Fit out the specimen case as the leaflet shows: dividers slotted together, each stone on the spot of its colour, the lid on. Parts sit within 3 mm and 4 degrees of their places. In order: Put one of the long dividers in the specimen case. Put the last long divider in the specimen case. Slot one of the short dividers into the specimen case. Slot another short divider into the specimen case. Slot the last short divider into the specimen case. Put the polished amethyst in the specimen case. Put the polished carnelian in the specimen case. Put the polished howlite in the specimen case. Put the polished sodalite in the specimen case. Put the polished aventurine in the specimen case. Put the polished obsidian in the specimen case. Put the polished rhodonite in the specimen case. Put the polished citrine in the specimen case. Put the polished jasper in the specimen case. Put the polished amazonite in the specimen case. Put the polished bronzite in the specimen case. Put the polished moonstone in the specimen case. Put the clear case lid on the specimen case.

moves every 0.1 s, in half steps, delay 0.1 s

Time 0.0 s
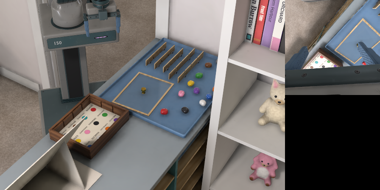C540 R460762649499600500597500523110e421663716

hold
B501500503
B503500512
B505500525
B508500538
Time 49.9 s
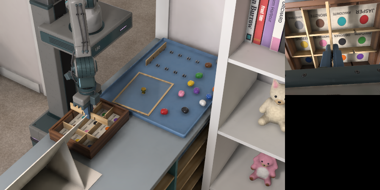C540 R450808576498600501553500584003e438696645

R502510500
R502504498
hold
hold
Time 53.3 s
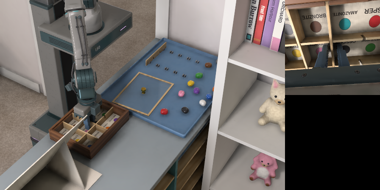C540 R450818576500600500554500584018e437702641

R500454500
R503440507500500500508
R515432527500494500500
R529432554500486500500
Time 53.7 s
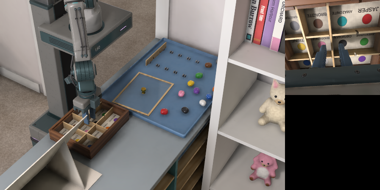C540 R451807578500600500553500585026e437695646

R545450579500474500500
R551470590500466500500
R554486595502462500500
R554492595502460500500
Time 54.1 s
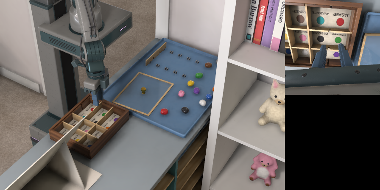C540 R462800598500600500530500595026e440683658

R554496595500458500500
R554498595500458500500
R554500595500460500500
R552500595502460500500
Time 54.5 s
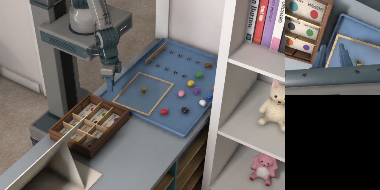C540 R471799615500600499505501600026e443676668

R554500595502460500500
R552500595500460500500
R554500593500458500500
R554500595500458500500
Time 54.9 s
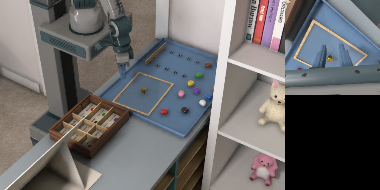C540 R483799636500600499472501596026e446672676

R554500595502460500500
R554500595502460500500
R554500595500460500500e513492527
R552500595500460500500e516492525
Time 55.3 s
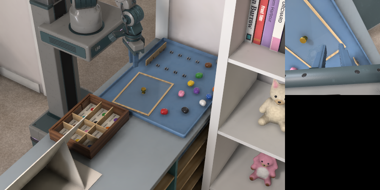C540 R494799656500600499446500584026e450670683

R552500595502460498500
R554502595502458498500
R554504595500460500500
R554508597500462500500
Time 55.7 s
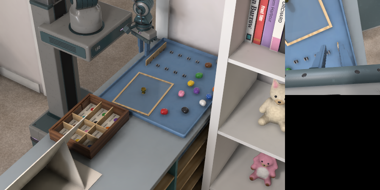C540 R503800673500600500427500568026e456669688

R552516593502468500500
R544524581502478500500
R531528554500488500500
R517526529500496498500
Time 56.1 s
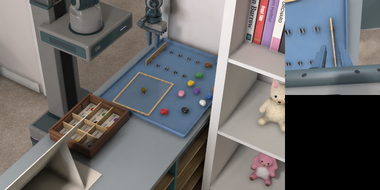C540 R513805689500600499416500554026e465671689

R506518511
hold
hold
hold
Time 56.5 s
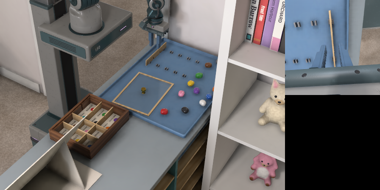C540 R513806690500600500416500554026e468672688

R505516507
R510534514
R512554514
R506562509
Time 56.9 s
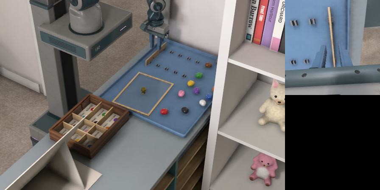C540 R515814692500600500416500554026e474675687

R503556507
R500540502
R500520500
hold
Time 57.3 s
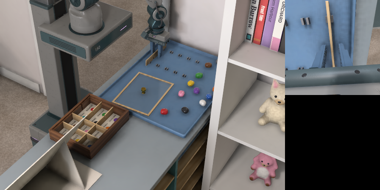C540 R515821693500600500416500554026e484680688

hold
hold
R498500500500500500474
hold
R500500500
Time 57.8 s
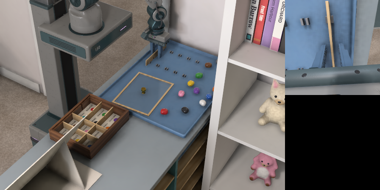C540 R515821693500600500416500554003e484680688

hold
hold
hold
R500492500
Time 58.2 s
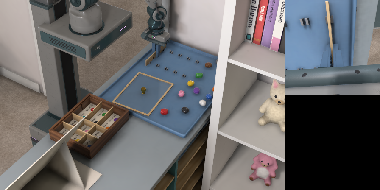C540 R515821693500600500416500554003e484680688

R500484500
R500472500
R498460498500502500500
R492436486500506500500
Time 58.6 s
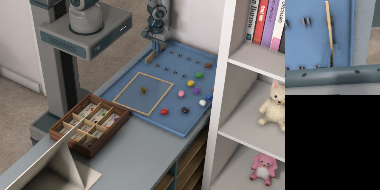C540 R515817693500600500416500554003e478677688

R483416471500514500500
R471420448502524500500
R462440430502534502500
R456462417502540502500
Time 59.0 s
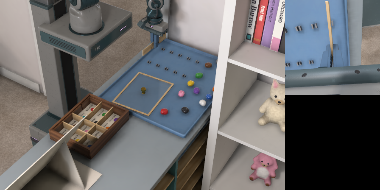C540 R511802686500600500424500564003e461670689

R453476412500540502500
R451486410500540502500
R451494410500540502500
R449498410500540502500
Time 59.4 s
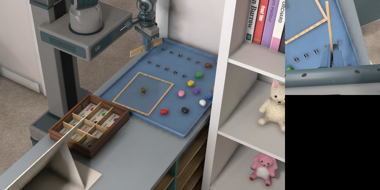C540 R501798668499600501445499583003e453668688

R449500410500540502500
R449500410500540502500
R451500410500540502500
R451500410498540500500
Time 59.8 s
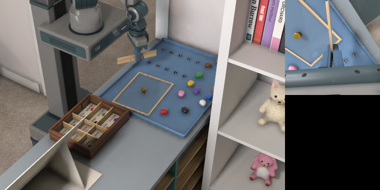C540 R490798647498600502474498597003e450670682

R451500412498540500500
R449500412500540502500
R449500410500540502500
R451500410500540502500
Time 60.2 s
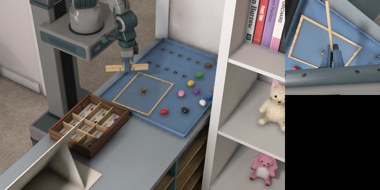C540 R480798629498600502502498600003e447673675

R451500412500540502500
R451500412500540502500e483524458
R449502410498540502500
R449504410498540502500
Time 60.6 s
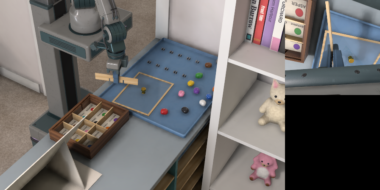C540 R471798613498600502527498596003e444678666

R453506412498538502500
R457508421500530502500
R461512432500520502500
R469514448498510500500
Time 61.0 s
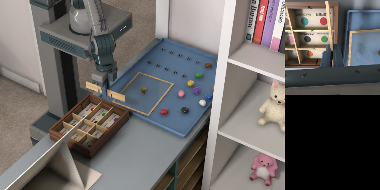C540 R461799595497600503550499586003e442684657

R477516459498504500500
R485518473
R493520482
R497514491
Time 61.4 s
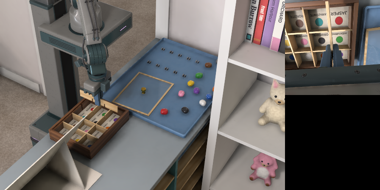C540 R458803589497600502552500585003e441689652

hold
hold
hold
R498514502500502500500
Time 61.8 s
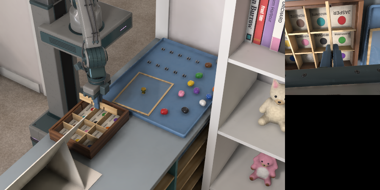C540 R457804588497600502552500586003e441689652

R497528504500504500500
R498530502500504500500
R500520500
R500510500
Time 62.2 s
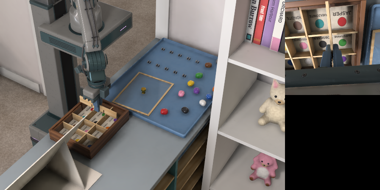C540 R457809588497600502554500584003e442691650

R502506500
R502502498
hold
hold
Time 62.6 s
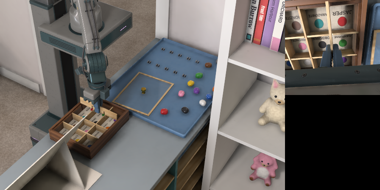C540 R457810588497600502554500584003e442692649

hold
R500500500
R500502500500500498500
R500506500
R498510500
R500512500498500498500
R500512500
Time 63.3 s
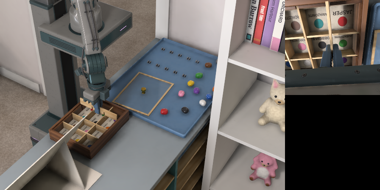C540 R457811588498600502554499584003e441692649

hold
hold
hold
R500506502498500498500
